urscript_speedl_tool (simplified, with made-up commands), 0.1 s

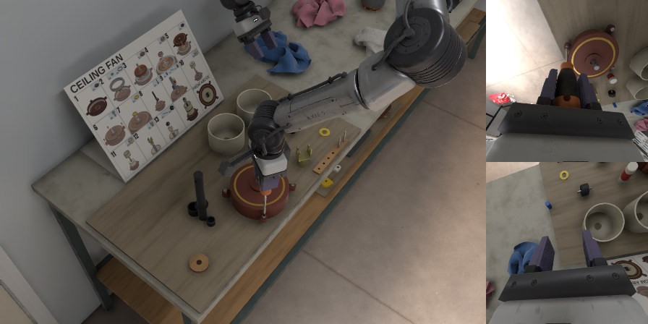R 61 926 1172, 48 75 -46, -68 0 -73, 50. L 50 901 688, 0 100 0, -34 0 94, 33. Base. Camera 1105, 0 78 63, 100 0 0

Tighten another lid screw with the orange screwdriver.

right: speedl(in_tool([0.000, 0.000, 0.000, 0.00, 0.00, 0.00]), a=5)
right: rq_move(120)
left: speedl(in_tool([-0.006, 0.004, -0.001, 0.03, 0.04, -2.07]), a=5)
left: rq_move(255)
set_base([0.000, 0.000, 0.00])
